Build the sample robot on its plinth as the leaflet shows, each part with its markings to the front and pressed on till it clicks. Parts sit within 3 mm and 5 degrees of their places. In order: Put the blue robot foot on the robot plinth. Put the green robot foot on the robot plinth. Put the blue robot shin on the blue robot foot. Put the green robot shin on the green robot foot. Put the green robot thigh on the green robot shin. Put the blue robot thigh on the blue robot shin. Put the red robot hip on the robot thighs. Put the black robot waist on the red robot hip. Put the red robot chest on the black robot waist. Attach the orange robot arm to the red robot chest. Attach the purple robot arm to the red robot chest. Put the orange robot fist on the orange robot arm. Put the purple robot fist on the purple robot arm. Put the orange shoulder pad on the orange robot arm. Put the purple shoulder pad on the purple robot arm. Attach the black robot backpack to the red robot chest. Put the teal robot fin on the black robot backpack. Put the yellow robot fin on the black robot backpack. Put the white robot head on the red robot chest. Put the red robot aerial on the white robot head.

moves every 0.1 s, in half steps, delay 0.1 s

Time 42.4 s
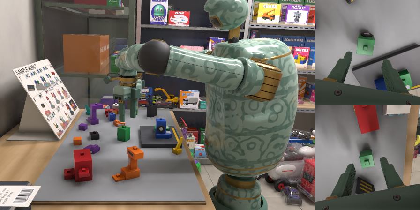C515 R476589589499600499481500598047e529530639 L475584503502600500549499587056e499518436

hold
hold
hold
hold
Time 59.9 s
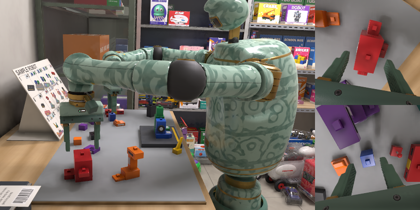C515 R452588560500600498457501590047e502529613 L451583433500600500405501468066e515525400

hold
R501508499
R501516499
R503524500
R501532501501500501500
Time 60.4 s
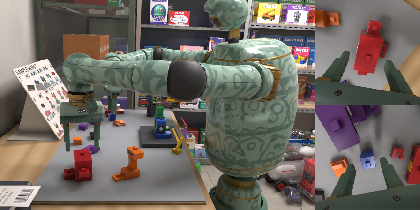C515 R452591560500600498457501590047e502530613 L451583433500600500405501468066e515525400

R501532501
R501528499
R501522499
R501514501500500500460
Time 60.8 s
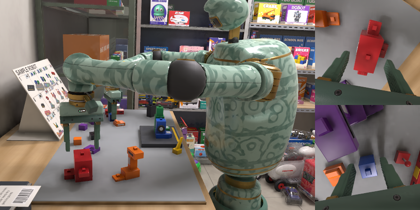C515 R452598560499600499457500590047e502533612 L451583433500600500405501468066e515525400

R501508501500500500460
R503502500500500500473
hold
hold
hold
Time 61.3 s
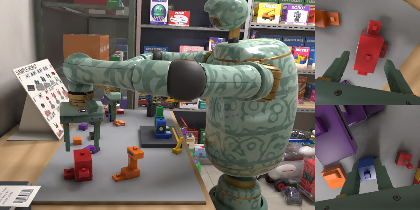C515 R452599560499600499457500590026e502534612 L451583433500600500405501468066e515525400

R500494500
R501484499500502500500
R511466491500510500500
R522452480500520500500
R538442462500538500500
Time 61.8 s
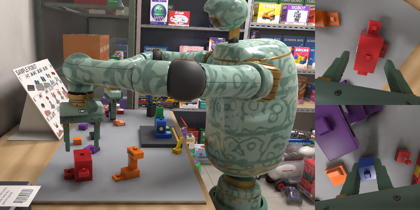C515 R453595559499600499460500592026e502533613 L451583433501600500405501468066e515525400

R556436443500556500500
R570432429499570499500
R579432420499578499500
R583432419500580497500
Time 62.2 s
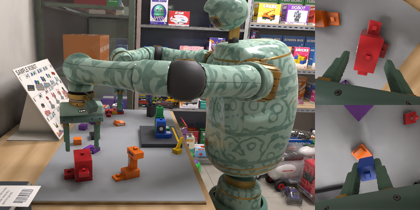C515 R465582547498600499499501600026e501528611 L451583433501600500405501468066e515525400

R584434417500582497500
R583440416499584499500
R583448416499584499500
R583464416500582497500
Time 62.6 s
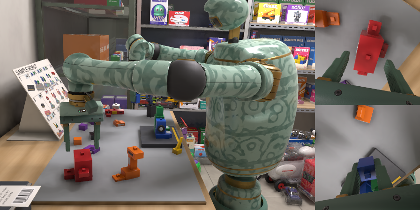C515 R483568529498600499559501581026e496525600 L451583433501600500405501468066e515525400

R581480417499580499500
R576500423500574500500
R566520436499564499500
R546538456499544499500
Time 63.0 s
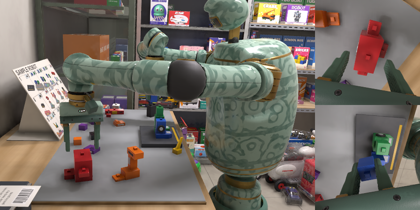C515 R500563512499600501594501533026e491527581 L451583433501600500405501468066e515525400

R527550473499528499500e498556467
R513544487
R506528497
R503514500
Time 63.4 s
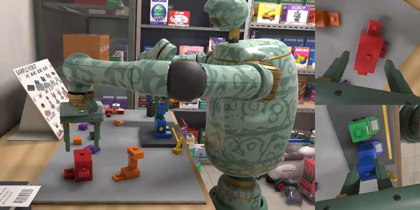C515 R507573505500600500600500509026e490537572 L451583433501600500405501469066e515525400

hold
hold
hold
R499504501500502500500
R499508501
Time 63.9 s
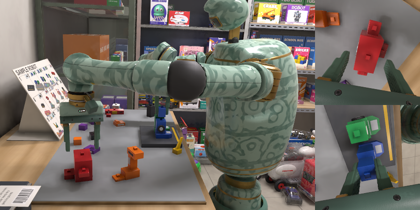C515 R507575505500600500600500510026e490538572 L451583433500600500405501468066e515525400

R500508500
R501508501
R501508501
R500506500
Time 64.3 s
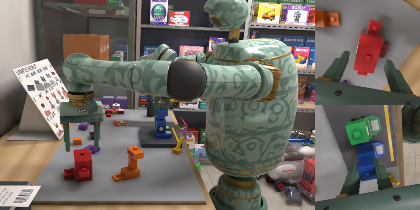C515 R507577505500600500600500509026e490540573 L451583433500600500405501468066e515525400

hold
hold
hold
R501508501
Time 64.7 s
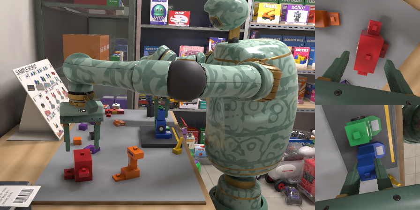C515 R507578505500600500600500509026e490540573 L451583433500600500405501468066e515525400

R501514501
R501512501
hold
R500502500
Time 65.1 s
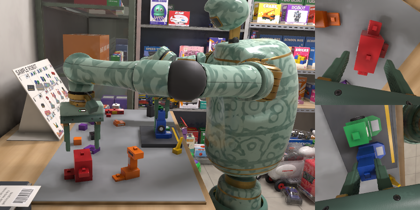C515 R507578505499600500600501509026e490541573 L451583433500600500405500468066e515525400

R500496500
R501494501
hold
hold
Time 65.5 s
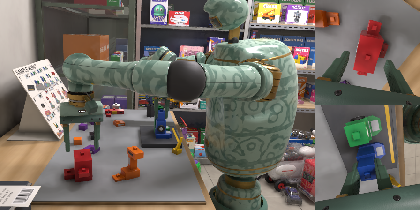C515 R507578505500600500600500509026e490541573 L451583433501600500405501468066e515525400

R501494501501500501515
hold
hold
hold
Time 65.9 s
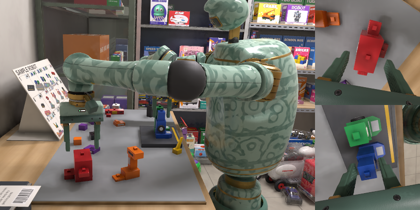C515 R507578505499600500600501509041e490540573 L451583433500600500405500468066e515525400

hold
hold
R501488499
R500474500
R499456504
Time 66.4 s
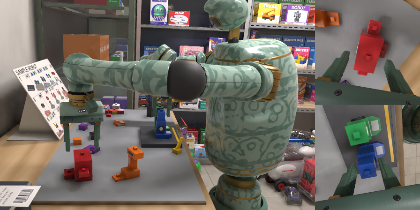C515 R507576505499600500600501509041e490539573 L451583433501600500405501468066e515525400

R496442510
R485446527500498500500
R469458548500498500540
R451478575500498500540
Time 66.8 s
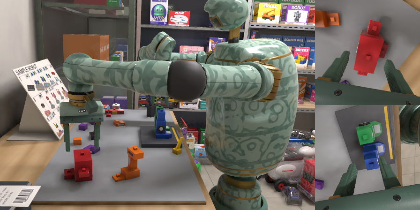C515 R504565509499600500600501510044e490532575 L451583433500600500405501468066e515525400

R437496595500496500540
R434512604500496500524
R431524607500496500500
R429536609501496499500
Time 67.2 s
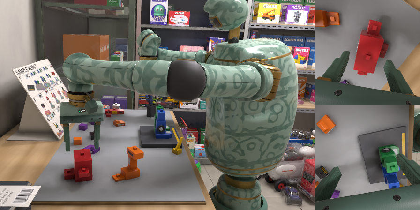C515 R490565530499600499599501512106e494529597 L451583433500600500405501469066e515525400

R430542608503496500500
R430544608501496501500
R429546609501496501500
R429548612501496501500
